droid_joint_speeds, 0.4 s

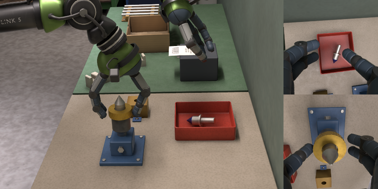R joints -33 20 73 -6 -57 -170, 554 82 111, -6 -3 -100, -90 -43 7, 55, tips 0 -37 146, 12 35 146, -12 36 147. L joints 14 16 84 46 -77 74, 678 283 184, 51 5 -86, 18 -98 5, 37, tips 0 28 145, 12 -26 147, -12 -27 147. Torso joints 810. Camera 998 -705 598, -39 80 -45, 91 42 -5

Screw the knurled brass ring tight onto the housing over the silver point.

[-0.02, 0.02, -0.02, -0.12, -0.03, 0.21, 0.74, 0.000, 0.003, -0.001, 0.000, -0.011, 0.001, 0.000, -0.012, 0.000, 0.00, 0.00, 0.01, 0.00, 0.00, 0.00, 0.70, 0.000, 0.000, 0.000, 0.000, 0.000, 0.000, 0.000, 0.000, 0.000, 0.000]
